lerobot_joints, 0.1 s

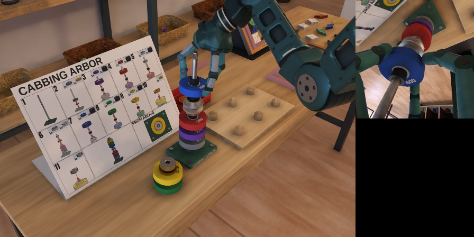R joints 28 20 95 42 -85 147, 512 -102 224, 5 28 -96, -94 -30 -14, 62, tips 0 -47 152, 18 11 147, -43 25 152. Torso joints 814. Base. Camera 78 521 694, 50 -61 -61, -77 -64 0
{"j1.pos": 27.9, "j2.pos": 19.6, "j3.pos": 95.0, "j4.pos": 41.5, "j5.pos": -85.5, "j6.pos": 146.6, "grip.pos": 42, "thumb_x.pos": 0.0, "thumb_y.pos": -47.1, "thumb_z.pos": 152.4, "index_x.pos": 18.5, "index_y.pos": 10.7, "index_z.pos": 146.8, "middle_x.pos": -43.0, "middle_y.pos": 24.8, "middle_z.pos": 152.4, "t1.pos": 814.1, "forward.pos": 0.0, "left.pos": 0.0, "turn_left.pos": 0.0}

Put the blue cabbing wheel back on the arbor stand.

{"j1.pos": 27.9, "j2.pos": 19.1, "j3.pos": 93.6, "j4.pos": 41.8, "j5.pos": -84.0, "j6.pos": 145.5, "grip.pos": 32, "thumb_x.pos": 0.0, "thumb_y.pos": -27.3, "thumb_z.pos": 148.4, "index_x.pos": 18.7, "index_y.pos": 10.5, "index_z.pos": 146.8, "middle_x.pos": -17.3, "middle_y.pos": 10.2, "middle_z.pos": 146.4, "t1.pos": 814.0, "forward.pos": -0.1, "left.pos": 0.0, "turn_left.pos": 0.0}
